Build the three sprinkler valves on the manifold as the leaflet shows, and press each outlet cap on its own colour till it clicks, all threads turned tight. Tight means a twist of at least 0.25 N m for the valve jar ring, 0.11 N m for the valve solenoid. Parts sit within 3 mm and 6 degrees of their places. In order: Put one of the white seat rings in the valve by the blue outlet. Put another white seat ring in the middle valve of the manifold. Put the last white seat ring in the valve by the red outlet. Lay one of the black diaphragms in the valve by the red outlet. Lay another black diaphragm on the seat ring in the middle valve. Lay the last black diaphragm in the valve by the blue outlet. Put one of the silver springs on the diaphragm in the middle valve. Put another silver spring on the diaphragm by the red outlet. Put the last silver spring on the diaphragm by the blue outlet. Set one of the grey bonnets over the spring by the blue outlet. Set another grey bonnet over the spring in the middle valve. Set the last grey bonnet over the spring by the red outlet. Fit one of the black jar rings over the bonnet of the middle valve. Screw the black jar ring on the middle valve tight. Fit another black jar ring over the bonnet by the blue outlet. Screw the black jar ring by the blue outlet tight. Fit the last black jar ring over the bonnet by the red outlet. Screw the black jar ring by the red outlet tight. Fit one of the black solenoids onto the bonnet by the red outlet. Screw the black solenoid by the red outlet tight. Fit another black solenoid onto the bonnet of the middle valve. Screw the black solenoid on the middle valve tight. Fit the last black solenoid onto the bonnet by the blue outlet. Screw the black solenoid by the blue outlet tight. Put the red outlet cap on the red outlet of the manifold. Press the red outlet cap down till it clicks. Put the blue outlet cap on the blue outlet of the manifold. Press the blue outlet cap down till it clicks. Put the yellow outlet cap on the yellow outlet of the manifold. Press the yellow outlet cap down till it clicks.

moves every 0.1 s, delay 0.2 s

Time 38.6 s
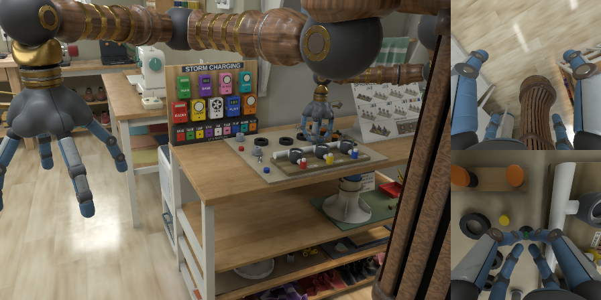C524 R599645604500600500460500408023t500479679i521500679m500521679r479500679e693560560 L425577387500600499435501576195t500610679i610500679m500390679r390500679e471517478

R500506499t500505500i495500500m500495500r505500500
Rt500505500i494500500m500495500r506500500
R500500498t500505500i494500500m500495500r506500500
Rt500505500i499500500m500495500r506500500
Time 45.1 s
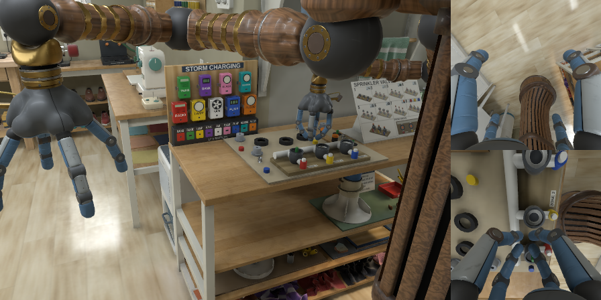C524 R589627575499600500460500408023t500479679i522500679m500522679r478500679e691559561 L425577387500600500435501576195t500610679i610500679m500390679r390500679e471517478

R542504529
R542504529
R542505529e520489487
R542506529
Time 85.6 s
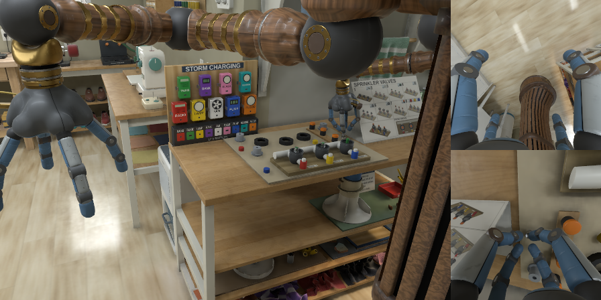C524 R642643637521597508410516540023t500479679i522500679m500521679r478500679e700547561 L425577387500600499435501576195t500610679i610500679m500390679r390500679e471517478

R500512498t500505500i496500500m500495500r505500500
R501506498t500505500i496500500m500494500
Rt500505500i495500500m500494500r505500500
Rt500501500i495500500m500499500r501500500
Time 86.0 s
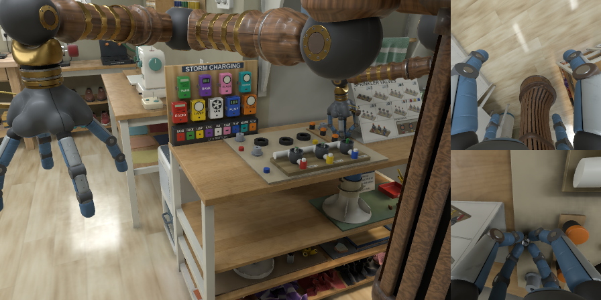C524 R642650637521597508410516540018t500481679i520500679m500519679r480500679e698551560 L425577387500600499435501576195t500610679i610500679m500390679r390500679e471517478

R501501499t500500499i498500500m500500499
Rt500505497i496500497m501493496r506500496
Rt500509496i492500495m500489495r511500494
Rt500510495i489500493m500486493r514500493
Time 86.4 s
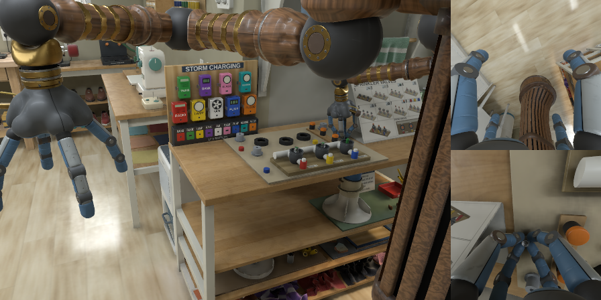C524 R642650637521597508410516540015t500482680i517500680m500517680r482500680e698551560 L425577387500600500435501576195t500610679i610500679m500390679r390500679e471517478

Rr513500494
R501497498t500509495r512500494
R500493498
R499487495
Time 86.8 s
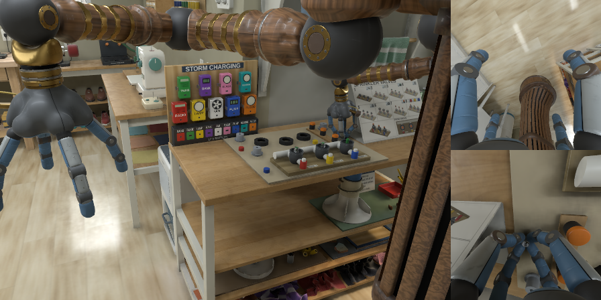C524 R642651637521597508410516540012t500484679i516500678m500516679r484500679e698551560 L425577387500600499435501576195t500610679i610500679m500390679r390500679e471517478

R498483491e504490501
R495481483500500501500
R493480474
R491479467
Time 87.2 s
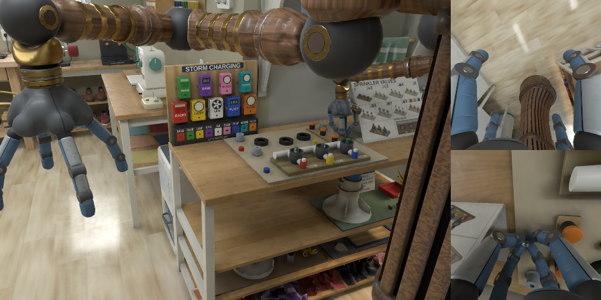C524 R642646635521597508410516540012t500484679i516500678m500516679r484500679e700549560 L425577387500600499435501576195t500610679i610500679m500390679r390500679e471517478

R490477463
R489478460499500501500e511493493
R488479459e510492494
R488481458
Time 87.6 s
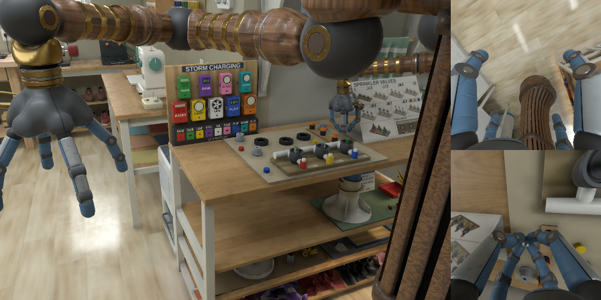C524 R638638624520598509410515540012t500484679i516500678m500516679r484500679e707546555 L425577387500600499435501576195t500610679i610500679m500390679r390500679e471517478

R488483457
R488485457498500501500
R489488457
R490492463
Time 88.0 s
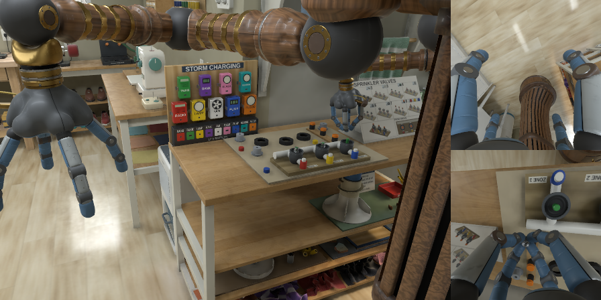C524 R632629603519598509409514540012t500484679i516500678m500516679r484500679e712544552 L425577387500600499435501576195t500610679i610500679m500390679r390500679e471517478

R491497470499501501500
R494500478e498503500
R496501485
R497500491
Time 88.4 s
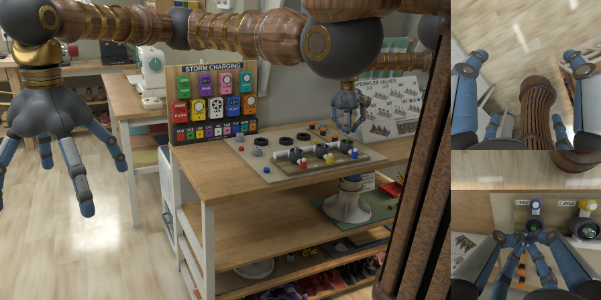C524 R628625587518598508409513540012t500484679i516500678m500516679r484500679e714546548 L425577387500600499435501576195t500610679i610500679m500390679r390500679e471517478

R499500495
hold
hold
hold
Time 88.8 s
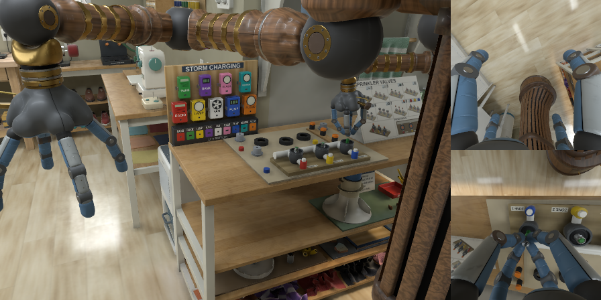C524 R627626583518598507409513540012t500484679i516500678m500516679r484500679e714546548 L425577387500600499435501576195t500610679i610500679m500390679r390500679e471517478

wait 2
R500504499i490501494m499487493r512499493
R501509499
R501511499
R501510499
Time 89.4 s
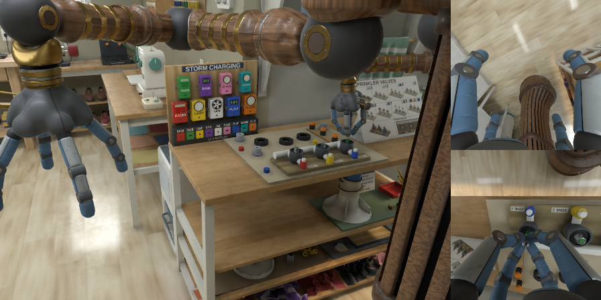C524 R627627583517598507409513540012t500484679i516500678m500516679r484500679e714547548 L425577387500600499435501576195t500610679i610500679m500390679r390500679e471517478

R501508499
R500506499
R499504499
R499503499
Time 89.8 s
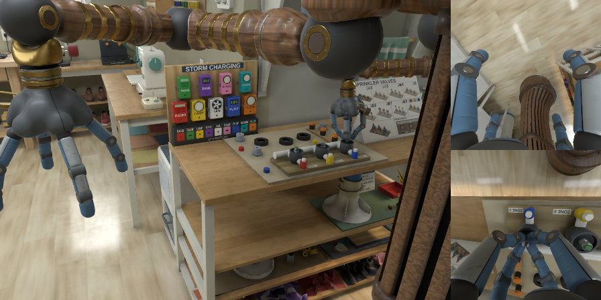C524 R627631583518598507409513540012t500484679i516500678m500516679r484500679e714549547 L425577387500600499435501576195t500610679i610500679m500390679r390500679e471517478

R500501498
hold
hold
hold
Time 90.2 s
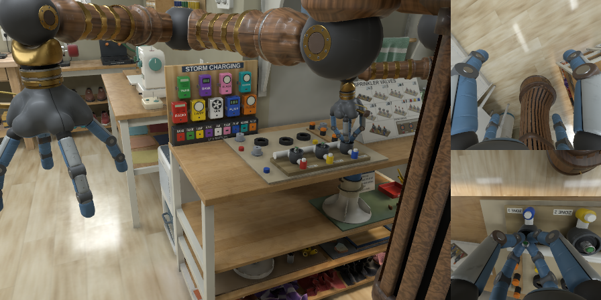C524 R627634583518598507409513540012t500484679i516500678m499516679r484500679e713550547 L425577387500600499435501576195t500610679i610500679m500390679r390500679e471517478

Rt500504498i495500498m500493497r506500497
Rt500501500i499500500m500499500r501500500
Rt500499500i501500500m500501500r499500500
Rt500498499i501500499m500501499r498500499
Rt500498499i502500499m500502499r498500499
